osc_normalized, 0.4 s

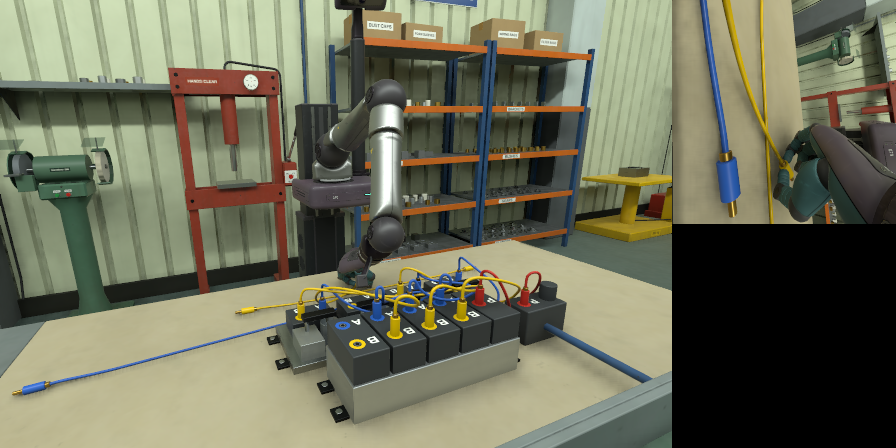R 412 -69 820, -34 43 -84, -78 -62 0, 1, tips 17 36 106, 19 60 107, 6 43 68, -10 40 60, -21 40 55. Base. Camera 1192 -436 1212, -90 35 -25, 37 93 -3

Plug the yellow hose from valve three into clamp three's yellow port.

[0.002, 0.001, 0.050, 0.000, 0.000, 0.000, 1.00, 0.000, 0.000, 0.000, 0.000, 0.000, 0.000, 0.000, 0.000, -0.015, 0.000, 0.003, -0.008, -0.004, -0.001, -0.015, 0.000, 0.000, 0.000]
